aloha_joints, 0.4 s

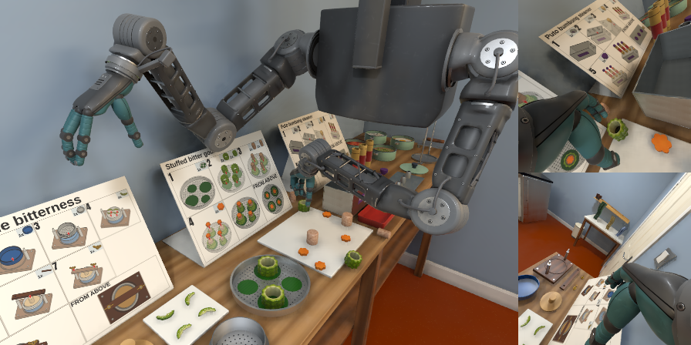R joints 45 20 -11 100 21 -103 14, 621 -265 1224, 0 0 -100, 100 0 0, 96, tips 15 -12 123, 21 106 124, 4 106 125, -13 107 122. L joints 23 2 -97 106 39 -67 -26, 31 -194 908, 0 0 -100, 59 81 0, 66, tips 15 -6 124, 24 -87 125, 7 -87 125, -10 -40 66. Torso joints 495. Camera 888 315 1427, -71 -58 -40, -63 77 0
[0.402, 0.027, -1.687, 1.845, 0.678, -1.171, -0.462, 0.69, 0.015, -0.006, 0.124, 0.024, -0.087, 0.125, 0.007, -0.087, 0.125, -0.010, -0.040, 0.066, 0.778, 0.345, -0.189, 1.751, 0.373, -1.806, 0.243, 1.00, 0.015, -0.012, 0.123, 0.021, 0.106, 0.124, 0.004, 0.106, 0.125, -0.013, 0.107, 0.122, 0.495]

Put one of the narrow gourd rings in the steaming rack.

[0.404, -0.018, -1.719, 1.811, 0.718, -1.182, -0.517, 0.69, 0.015, -0.005, 0.124, 0.024, -0.087, 0.125, 0.007, -0.088, 0.125, -0.010, -0.041, 0.066, 0.778, 0.345, -0.188, 1.751, 0.373, -1.806, 0.243, 1.00, 0.015, -0.012, 0.123, 0.021, 0.106, 0.124, 0.004, 0.106, 0.125, -0.013, 0.107, 0.122, 0.495]
